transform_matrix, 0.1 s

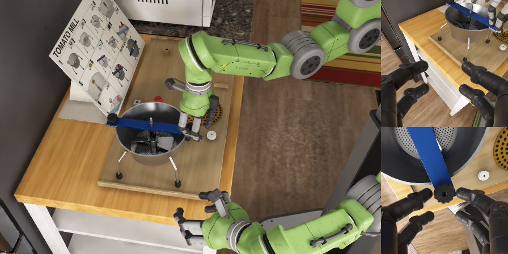R 477 -97 176, 0 0 -100, -63 -77 0, 31, tips 19 -23 146, 18 24 147, -18 23 147, -18 -23 147. L 535 168 222, 38 -72 -58, -88 -47 0, 44, tips 18 30 146, 18 -30 146, -18 -30 146, -18 30 146. Base. Camera 629 595 1003, -12 -64 -76, -98 19 0
right matrix: 0.775 -0.632 -0.002 0.477 -0.632 -0.775 0.003 -0.097 -0.004 -0.001 -1.000 0.176; gripper: 0.031; thumb: 0.019 -0.023 0.146; index: 0.018 0.024 0.147; middle: -0.018 0.023 0.147; ring: -0.018 -0.023 0.147
left matrix: 0.266 -0.884 0.384 0.535 -0.510 -0.467 -0.722 0.168 0.818 -0.004 -0.575 0.222; gripper: 0.044; thumb: 0.018 0.030 0.146; index: 0.018 -0.030 0.146; middle: -0.018 -0.030 0.146; ring: -0.018 0.030 0.146
base: 0.000 0.000 0.000

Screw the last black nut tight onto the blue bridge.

right matrix: 0.800 -0.599 -0.004 0.476 -0.599 -0.800 0.002 -0.097 -0.004 0.001 -1.000 0.175; gripper: 0.009; thumb: 0.019 -0.017 0.146; index: 0.018 0.016 0.146; middle: -0.018 0.016 0.146; ring: -0.018 -0.016 0.146
left matrix: 0.267 -0.884 0.384 0.535 -0.511 -0.468 -0.721 0.168 0.817 -0.004 -0.577 0.221; gripper: 0.045; thumb: 0.018 0.031 0.146; index: 0.018 -0.030 0.147; middle: -0.018 -0.030 0.147; ring: -0.018 0.030 0.147
